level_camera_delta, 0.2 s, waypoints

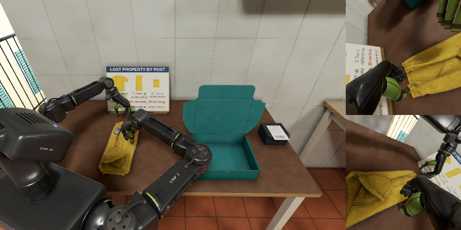R -224 678 700, -1 100 1, -67 -2 74, 26, tips 15 26 125, 21 67 125, 4 68 125, -12 68 122, -28 70 109. L -314 685 919, -28 96 -4, -94 -28 -19, 26, tips 15 -26 125, 21 -67 125, 4 -67 126, -13 -68 122, -28 -70 109. Base. Camera 1572, 0 60 80, 100 1 0

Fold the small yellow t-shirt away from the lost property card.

R499501537501502501501t500500500i500500500m500500500r500501500l500501500 L491500499502485494501t500500500i500499500m500499500r500499500l500499500 B500500500
